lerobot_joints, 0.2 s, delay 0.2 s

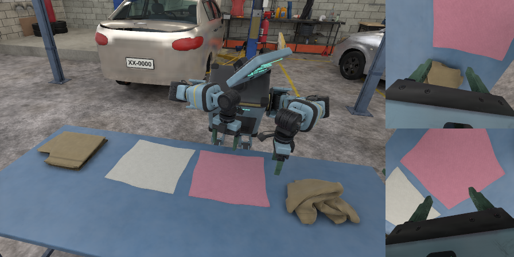R joints 148 9 -93 69 -68 99 -96, 559 -27 1010, 0 0 -100, 40 92 0, 88. L joints 148 23 -102 63 111 -98 -51, 627 189 989, -1 0 -100, -100 -1 1, 82. Torso joints 291. Base. Camera 1420 2 1588, -84 -17 -51, -21 98 2
{"right_j1.pos": 148.2, "right_j2.pos": 9.4, "right_j3.pos": -93.3, "right_j4.pos": 69.1, "right_j5.pos": -67.9, "right_j6.pos": 99.0, "right_j7.pos": -96.0, "right_grip.pos": 80, "left_j1.pos": 148.0, "left_j2.pos": 23.4, "left_j3.pos": -102.5, "left_j4.pos": 63.1, "left_j5.pos": 111.2, "left_j6.pos": -97.9, "left_j7.pos": -50.7, "left_grip.pos": 75, "t1.pos": 291.0, "forward.pos": 0.0, "left.pos": 0.0, "turn_left.pos": 0.0}

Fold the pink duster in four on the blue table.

{"right_j1.pos": 146.4, "right_j2.pos": 10.6, "right_j3.pos": -96.3, "right_j4.pos": 61.9, "right_j5.pos": -69.8, "right_j6.pos": 98.3, "right_j7.pos": -87.5, "right_grip.pos": 69, "left_j1.pos": 144.2, "left_j2.pos": 18.9, "left_j3.pos": -102.5, "left_j4.pos": 56.0, "left_j5.pos": 109.1, "left_j6.pos": -96.0, "left_j7.pos": -53.5, "left_grip.pos": 61, "t1.pos": 291.0, "forward.pos": 0.0, "left.pos": 0.0, "turn_left.pos": 0.0}
